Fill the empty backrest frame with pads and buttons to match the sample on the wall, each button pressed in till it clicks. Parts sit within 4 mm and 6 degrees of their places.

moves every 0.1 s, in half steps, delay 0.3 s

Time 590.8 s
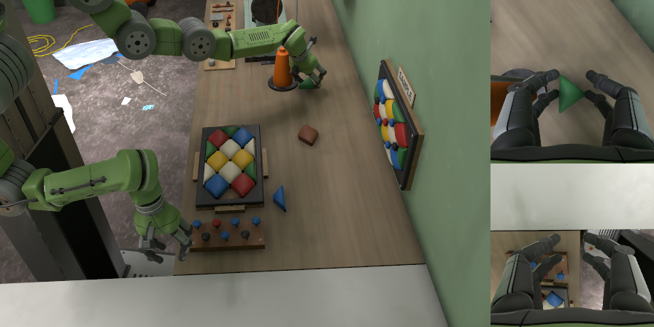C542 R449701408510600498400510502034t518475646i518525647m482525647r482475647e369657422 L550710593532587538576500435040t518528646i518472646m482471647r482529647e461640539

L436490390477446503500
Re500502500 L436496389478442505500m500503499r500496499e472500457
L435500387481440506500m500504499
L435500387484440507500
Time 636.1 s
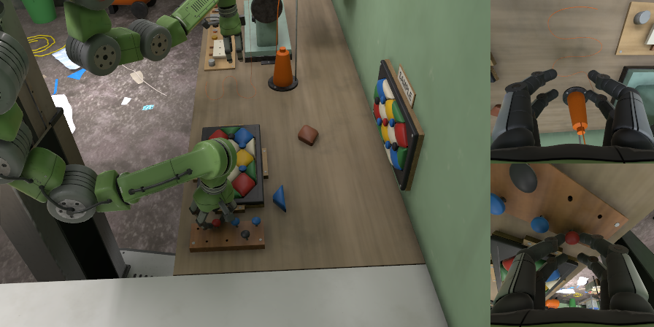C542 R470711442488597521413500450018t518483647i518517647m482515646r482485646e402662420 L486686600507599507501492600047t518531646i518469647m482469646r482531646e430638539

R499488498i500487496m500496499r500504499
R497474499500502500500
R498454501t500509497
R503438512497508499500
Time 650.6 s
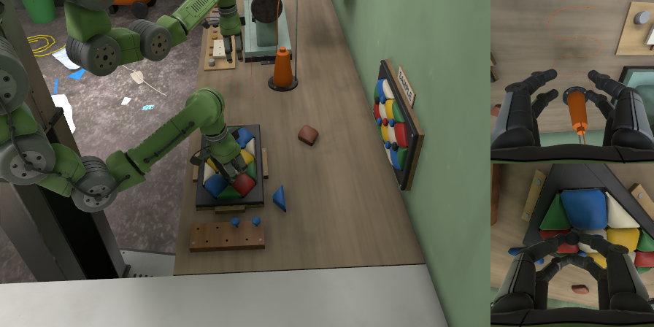C542 R483707476518598513441500581017t518484646i518517646m482507643r482494643e407665429 L486686600507599507501492600047t518531646i518469647m482469646r482531646e430638539

R497504499
hold
hold
hold
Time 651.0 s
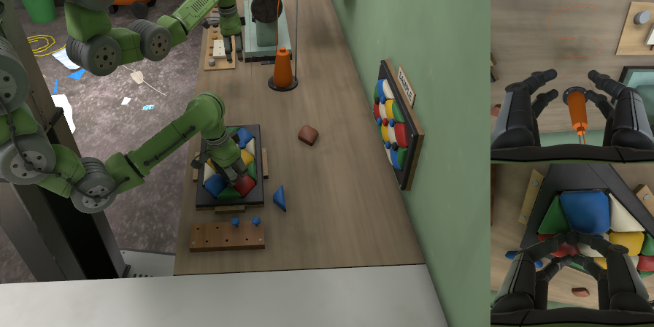C542 R483710476518598513441500581017t518484646i518517646m482507643r482494643e407666429 L486686600507599507501492600047t518531646i518469647m482469646r482531646e430638539

Rt500505499i500493498m500498499r500502499
Rt501500500i500499500m500499500r500501500
Rt500499500i500501500m500501500r500499500
Rt500499500i500502500m500502500r500498500
Rt500498500i500502500m500502500r500497500
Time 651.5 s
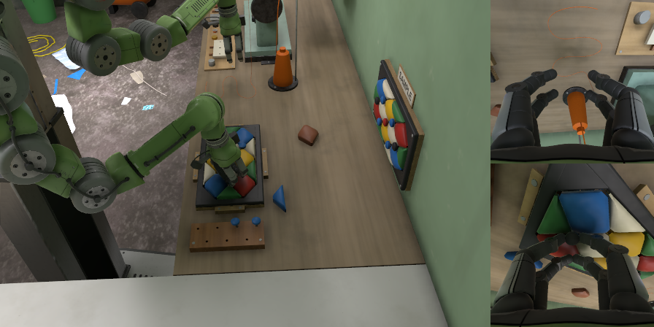C542 R483710476518597513441500581018t518484646i518517646m482507643r482494643e407666429 L486686600507599507501492600047t518531646i518469647m482469646r482531646e430638539

R499498498t500498500i500503500m500503500r500497500
Rt500498499
R497498499m500504501r500497501
Rt499500500i500500499m500506502r500493502
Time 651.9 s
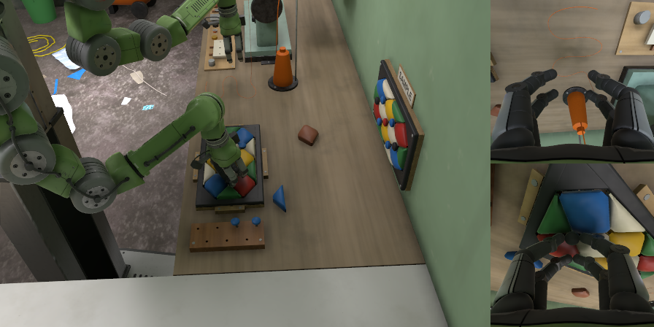C542 R483710476518597513441500581022t519481647i518519646m482508643r482492643e407666429 L486686600507599507501492600047t518531646i518469647m482469646r482531646e430638539

Rt500501500i500499500m500505501r500494501
Rm500504501r500495501
Rt500500501m500504501r500496501
R499498498m500504501r500496501
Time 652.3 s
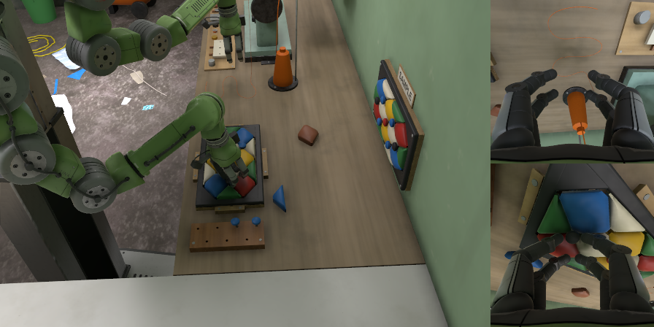C542 R483710476518597513441500581025t519480646i518521646m482513644r482488644e407666429 L486686600507599507501492600047t518531646i518469647m482469646r482531646e430638539

Rt500499500m500504501
Rr500497501
hold
Ri500501500
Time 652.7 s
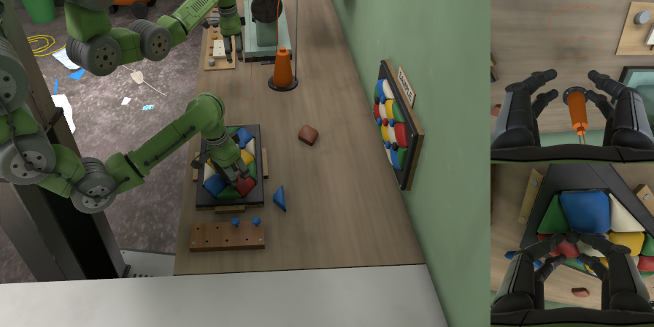C542 R483710476518597513441500581024t518480647i518520646m482518646r482482646e407666429 L486686600507599507501492600047t518531646i518469647m482469646r482531646e430638539

R497494499t500504500i500495500m500496500r500504500
R497488499
R498486501t500504500r500505500
R499486503t500504500i500495500m500496500r500505500
R499488503t500504500i500495500m500496500r500504500
Rt500504500i500495500r500505500
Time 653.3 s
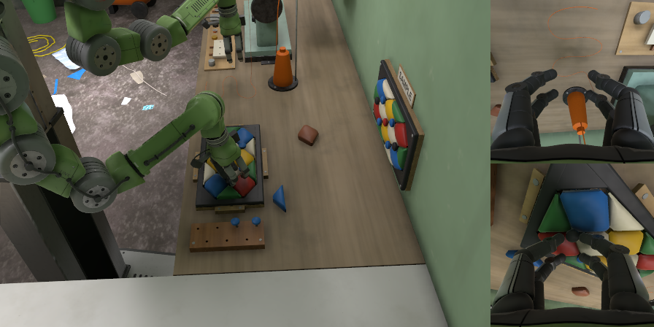C542 R483709476518597513441500581019t518482646i518517647m482517646r482482646e407666429 L486686600507599507501492600047t518531646i518469647m482469646r482531646e430638539

Rt500504500i500496500m500496500r500504500
R499500498t500501500m500499500r500502500
R499504498t500504499i500493498m500493498r500506498
R497510497t500499500i500499500m500501500r500501500
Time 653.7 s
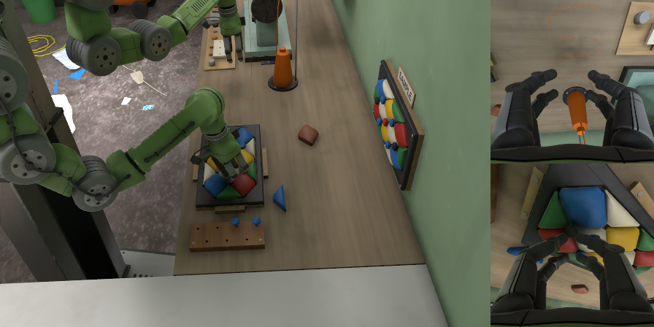C542 R483707477518597513441500581009t518487646i518512647m482513646r482487646e408665429 L486686600507599507501492600047t518531646i518469647m482469646r482531646e430638539

R497512497t500503499i500496498m500496499r500505498
R499512498t500504499i500494498m500494498r500506498
R499512498
Rt500505498
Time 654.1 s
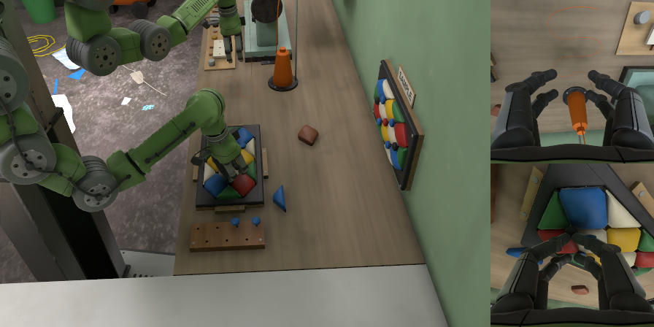C542 R483708477518597513441500581001t518490646i518507645m482509645r482492646e408665429 L486686600507599507501492600047t518531646i518469647m482469646r482531646e430638539

hold
hold
R498494496
R499478487500498500500i500494498m500497499
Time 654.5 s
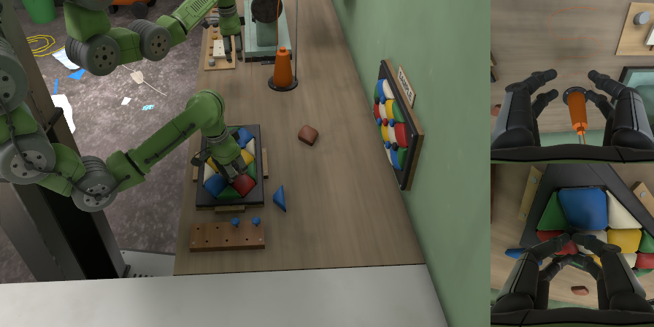C542 R483709477518597513441500581001t518490646i518507645m482507645r482494645e408665429 L486686600507599507501492600047t518531646i518469647m482469646r482531646e430638539

R504468459501488497500t500498500i500500499m500501500r500499500
R505470428502476499500t500490501i500511501m500510501r500489501
R507480396502466499500t500485502i500517502m500515502r500483502
R508492380502460499500i500516501m500514501
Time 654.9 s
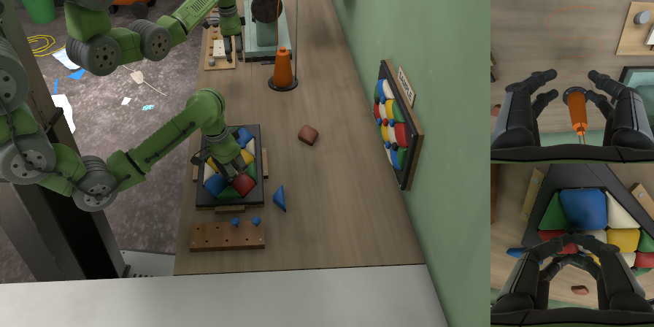C542 R483707476517598513440500580000t518492645i518505645m482507645r482494645e408665429 L486686600507599507501493600047t518531646i518469647m482469646r482531646e430638539

R507498392499464498500i500510501r500490501
R506502414499472498500m500504500
R505506443499482498500
R503506466499490498500i500501500
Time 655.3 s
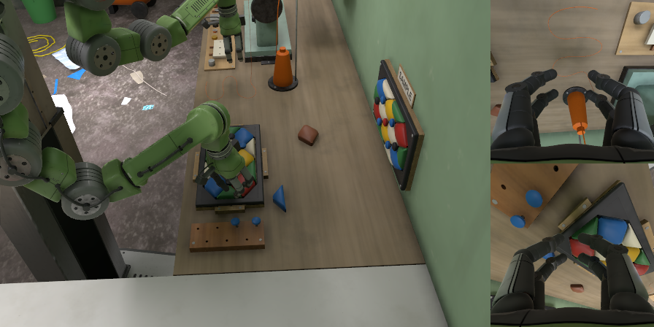C542 R485702456515597519423499564024t518479647i518519647m482519647r482481647e405665423 L486686599507599507501493600047t518531646i518469647m482469646r482531646e430638539

R499504483498494501500
R497502493
R498502496
hold
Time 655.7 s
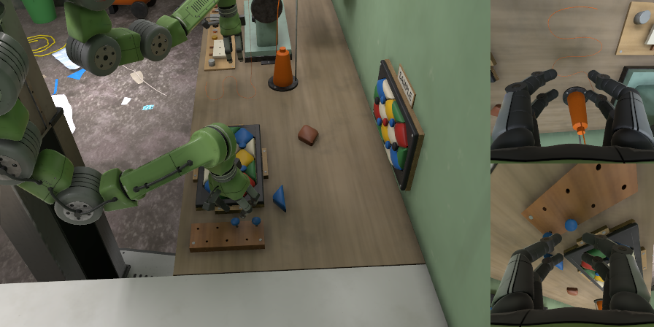C542 R486703442513597521414500551030t518477647i518523647m482523646r482476647e404665420 L486686600507599507501493600047t518531646i518469647m482469646r482531646e430638540

hold
hold
R497508499
R496518500
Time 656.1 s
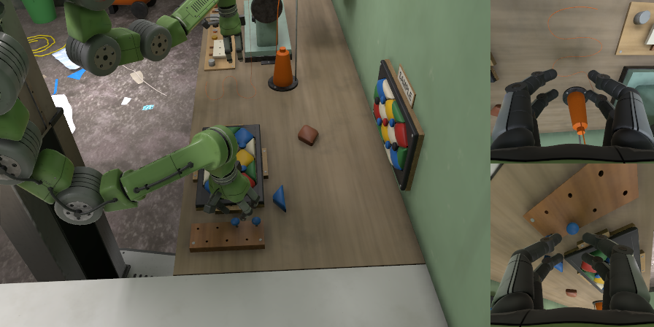C542 R486704441512597521414500550031t518477647i518523647m482523646r482476647e405665420 L486686600507599507501492600047t518531646i518469647m482469646r482531646e430638539

R496524500
R497526499t500504500i500497500m500498500r500504500
R499522498t500506500i500495500m500495500r500506500
R499514498t500506500i500495500
